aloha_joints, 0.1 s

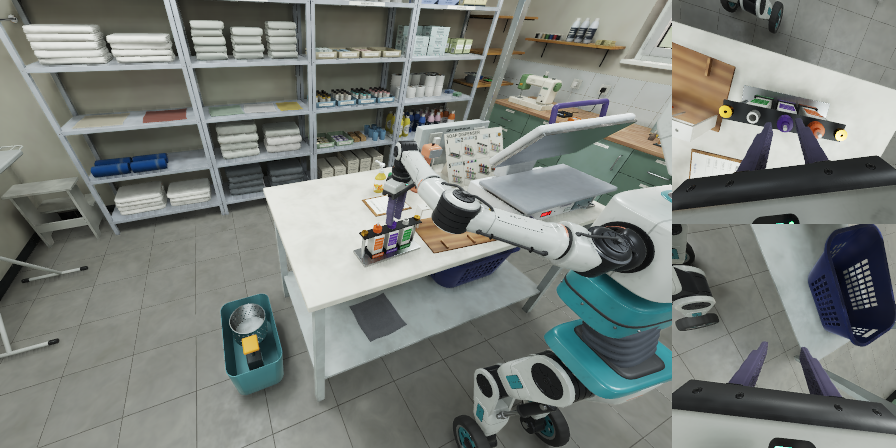R joints -43 18 23 130 -145 71 -72, 258 -360 728, 36 7 -93, 86 -41 31, 60. L joints 111 64 -109 72 -81 93 -141, 496 493 1009, 0 0 -100, -53 85 0, 43. Torso joints 377. Base. Camera -244 915 1610, 76 -21 -61, -25 -97 3
[1.935, 1.114, -1.899, 1.263, -1.421, 1.620, -2.461, 0.33, -0.748, 0.323, 0.397, 2.269, -2.535, 1.240, -1.260, 0.47, 0.377, 0.000, 0.000, 0.000]

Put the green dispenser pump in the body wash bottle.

[1.976, 1.074, -1.876, 1.240, -1.409, 1.685, -2.380, 0.37, -0.748, 0.323, 0.397, 2.268, -2.535, 1.240, -1.260, 0.47, 0.377, 0.000, 0.000, 0.000]
